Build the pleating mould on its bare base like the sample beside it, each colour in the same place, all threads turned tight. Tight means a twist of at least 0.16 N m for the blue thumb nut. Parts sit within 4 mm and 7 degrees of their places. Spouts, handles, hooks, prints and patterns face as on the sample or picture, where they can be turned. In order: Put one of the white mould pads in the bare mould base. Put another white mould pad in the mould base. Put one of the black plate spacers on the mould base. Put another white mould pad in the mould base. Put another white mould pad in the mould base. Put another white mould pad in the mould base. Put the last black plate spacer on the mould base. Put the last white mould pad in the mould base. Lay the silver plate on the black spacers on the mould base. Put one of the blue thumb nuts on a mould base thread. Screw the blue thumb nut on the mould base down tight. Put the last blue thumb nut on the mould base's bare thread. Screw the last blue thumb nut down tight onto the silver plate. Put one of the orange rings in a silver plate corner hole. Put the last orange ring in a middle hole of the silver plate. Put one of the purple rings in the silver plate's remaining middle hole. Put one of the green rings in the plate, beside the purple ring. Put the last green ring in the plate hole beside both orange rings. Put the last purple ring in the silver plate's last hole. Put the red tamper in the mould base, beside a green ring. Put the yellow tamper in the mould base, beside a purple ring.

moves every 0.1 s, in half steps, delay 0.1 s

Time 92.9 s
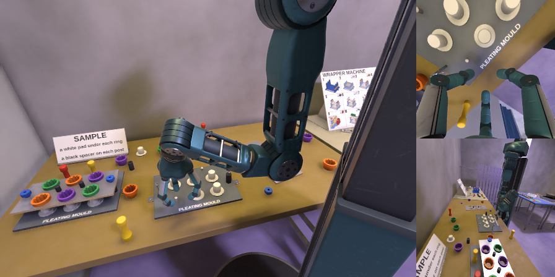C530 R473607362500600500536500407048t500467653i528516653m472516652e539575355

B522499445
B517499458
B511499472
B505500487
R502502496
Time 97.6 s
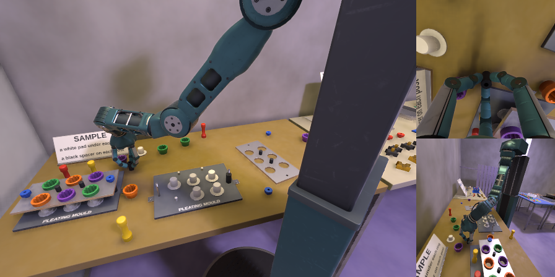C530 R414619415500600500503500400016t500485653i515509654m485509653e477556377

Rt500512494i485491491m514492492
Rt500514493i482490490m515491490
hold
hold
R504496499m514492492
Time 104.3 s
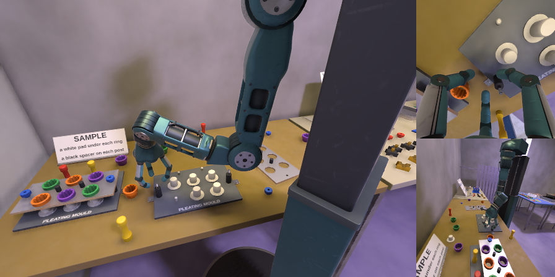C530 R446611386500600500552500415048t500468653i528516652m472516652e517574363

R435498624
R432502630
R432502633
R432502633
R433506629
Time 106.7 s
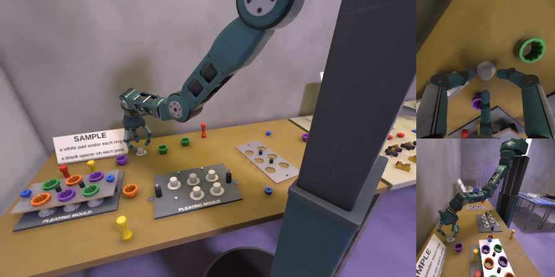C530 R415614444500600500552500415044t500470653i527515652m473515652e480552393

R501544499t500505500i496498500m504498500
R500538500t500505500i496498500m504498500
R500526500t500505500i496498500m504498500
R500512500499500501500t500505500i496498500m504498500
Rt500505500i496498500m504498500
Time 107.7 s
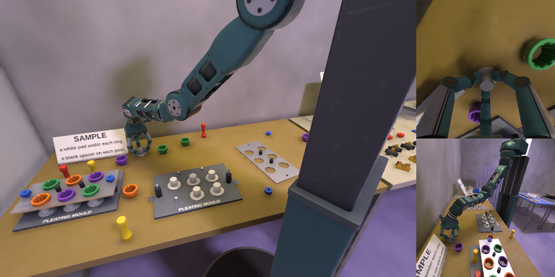C530 R416622444500600500552500415024t500481653i519511653m482510653e479550394

R500502500t500518491i478487486m521488487
hold
hold
R503496497i479488488
R510486493
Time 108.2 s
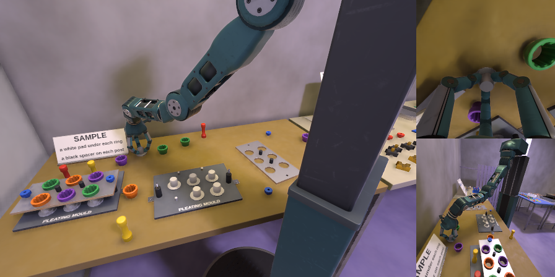C530 R416622444500600500552500415021t500483652i517510652m483510652e479551394

R526466481
R544446468
R563436450
R578434437
R588442422
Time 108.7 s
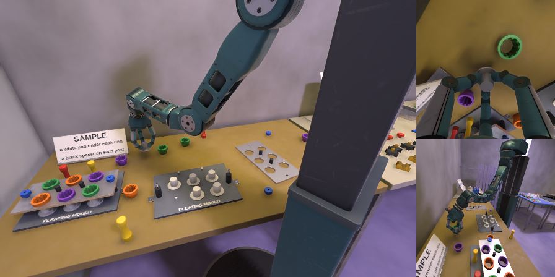C530 R428608435499600500552501415021t500483652i517510652m483510652e493563385

R593458406
R597478392
R594492384
R588500377
R579506370
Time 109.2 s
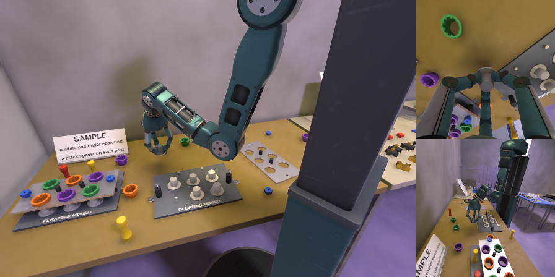C530 R449601411499600501552501415021t500483652i517510652m483510652e510572371

R571514367
R561528365
R550544373
R537554390
R525554415
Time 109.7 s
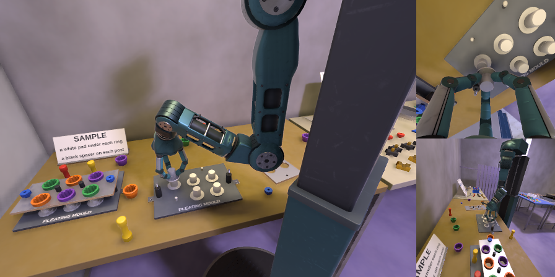C530 R465607378499600501552501415021t500483652i517510652m483510652e534575361

R514544447
R507528472
R501514489
hold
hold
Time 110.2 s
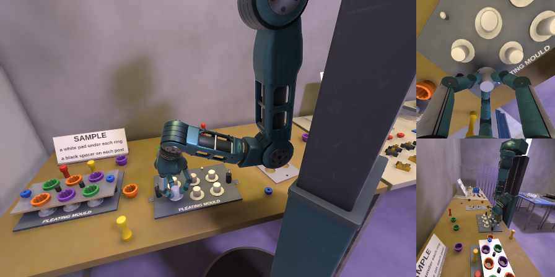C530 R468615368500600500552500415021t500483652i517510652m483510652e541574363

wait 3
R501506499
R500510497
R500512500
R500512500
R500514500
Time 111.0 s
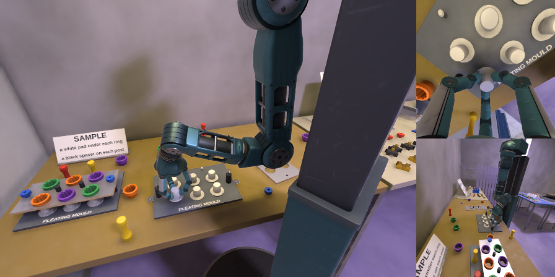C530 R468616368500600500552500415021t500483652i517510652m483510652e541574363

R500514500
R500514500
R500514500
R500514500
R500512500
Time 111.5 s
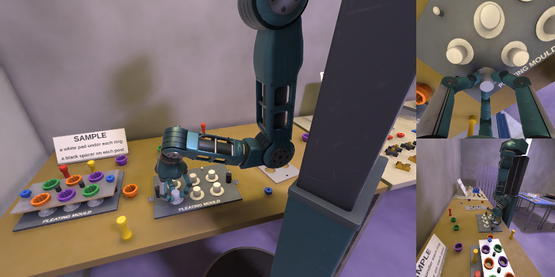C530 R468619368500600500552500415021t500483652i517510652m483510652e541574363

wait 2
Rt500513494i483489490m516491491
R500502500t500505498i493496497m506496497
Rt500499500i501500500m499500500
Rt500499500
Rt500498500i501501500m499501500
Rt500498500i502501500m498501500
Rt500494500i504502500m496502500
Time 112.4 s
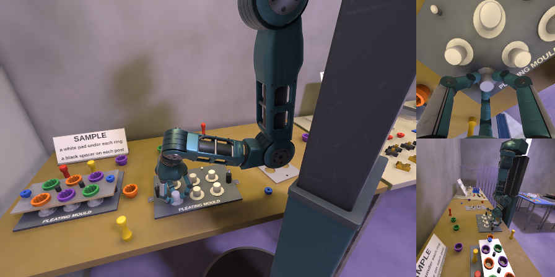C530 R468620368500600500552500415026t500480652i520511652m481511652e541574363

R500500500t500488500i509505500m490506500
R500494500m492505500
R501478501
R501454504t500497500
R504444516500504500500
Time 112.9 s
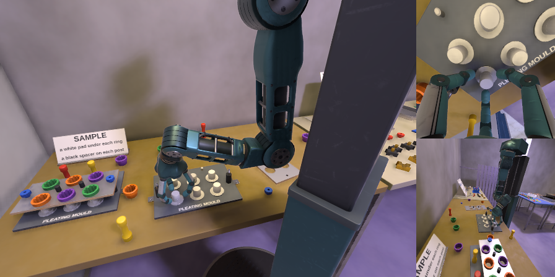C530 R468617368500600500552500415047t500468652i528516652m473516652e541574363

R508448533500508500500
R518464562500516500500
R530482589500524500500
R545496611500532500500
R555502623501536501500
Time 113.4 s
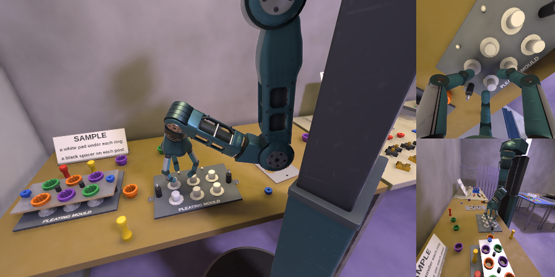C530 R473606383499600499540499409048t500467652i529516653m472516652e541574361

R568504625501540501500
R580504620503542500500
R591504612503544500500
R600504604503544500500
R611506591503544500500
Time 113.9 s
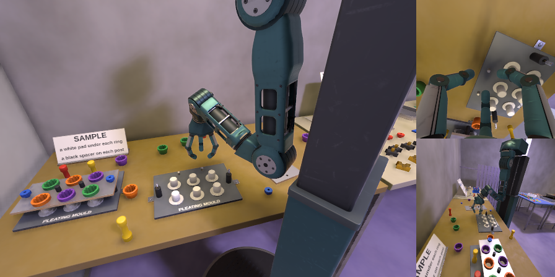C530 R495607415497600500502500400048t500467652i529516653m472516652e537574352

R620510580503544497500
R629514567503546497500
R633520554501544499500
R637524540501542499500
R639526530503540497500
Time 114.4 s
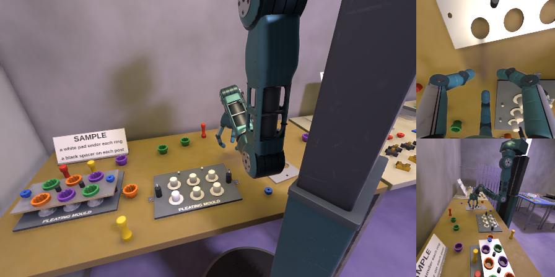C530 R527610431497600501464500407048t500467652i529516653m472516652e530574352

R629524520503536497500
R613522511501530499500
R585518504501522499500
R555512501501514499500
R527508500
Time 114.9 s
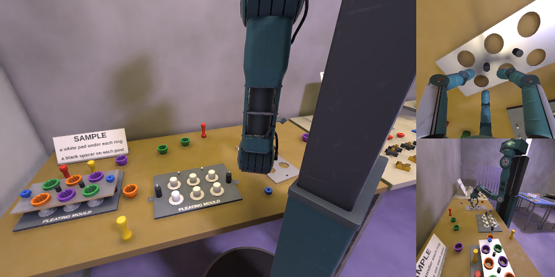C530 R553614434498600503443501418048t500467652i529516653m472516652e528575356

hold
hold
hold
hold
hold
Rt500509500i509505501m505497501
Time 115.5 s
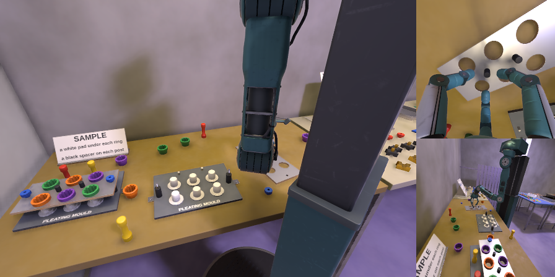C530 R554614434498600503443501418048t500467652i529516653m472516652e528575356

Ri511506502
Ri511506502m506497500
Ri511506501m505497500
Ri511506500
Ri511506500m502499500
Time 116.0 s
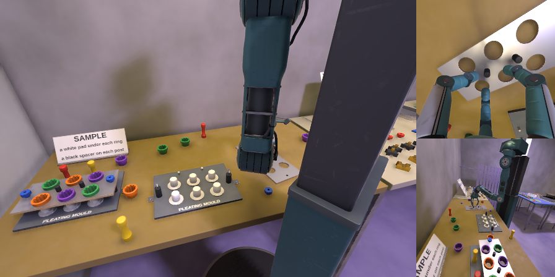C530 R554614434498600503443501418048t500476652i542524655m478512653e528575356

Ri511506499
Ri511506499
Ri511506498
Ri511506498
Ri511506497
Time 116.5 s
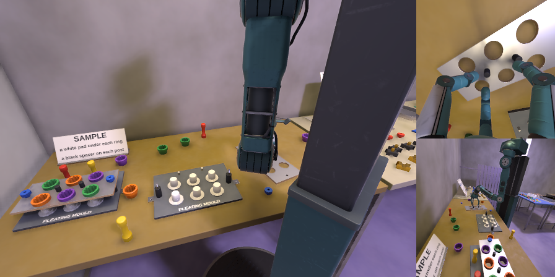C530 R554614434498600503443501418060t500476652i559534653m480512653e528575356

Ri510506497
Ri508505498
R501506501i506503499
R501510501i504502499
R500518500501502499500i504502499
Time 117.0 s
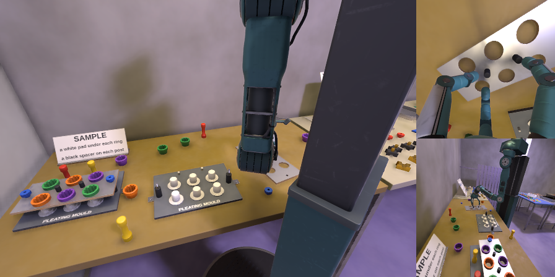C530 R554615434498600503443501418069t500476652i571541650m480512653e528575356

R499526499i504502499
R500530500
R500530500i503502500
R500524500
R501516501
